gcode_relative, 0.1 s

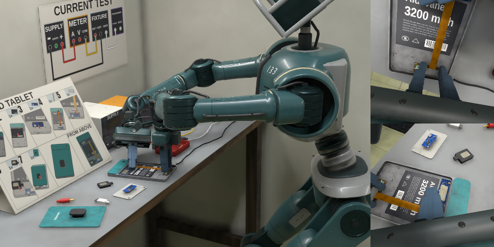R 540 24 21, -8 73 -68, 96 25 15, 0. L 434 18 18, 0 0 -100, -20 -98 0, 24. Base. Camera 195 1616 704, 10 -94 -32, -99 -10 -3

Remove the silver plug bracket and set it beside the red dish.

T2 G91 G1 X0.1 Y0.0 Z4.1 A0.0 B0.0 C0.0 S0.0
